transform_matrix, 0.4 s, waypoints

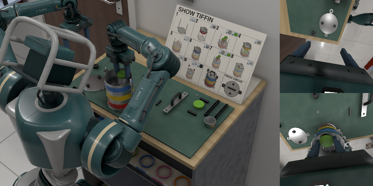R 418 66 154, 0 0 -100, 0 -100 0, 43. L 412 307 198, 0 0 -100, -100 2 0, 100. Base. Camera -457 -809 1177, 55 49 -68, 63 -77 -6
right matrix: 1.000 0.004 0.001 0.418 0.004 -1.000 -0.002 0.066 0.001 0.002 -1.000 0.154; gripper: 0.043
left matrix: -0.024 -1.000 0.000 0.412 -1.000 0.024 0.003 0.307 -0.003 0.000 -1.000 0.198; gripper: 0.100
base: 0.000 0.000 0.000

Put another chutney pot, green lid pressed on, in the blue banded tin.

right matrix: 1.000 0.012 0.003 0.418 0.012 -1.000 -0.002 0.067 0.003 0.002 -1.000 0.148; gripper: 0.032
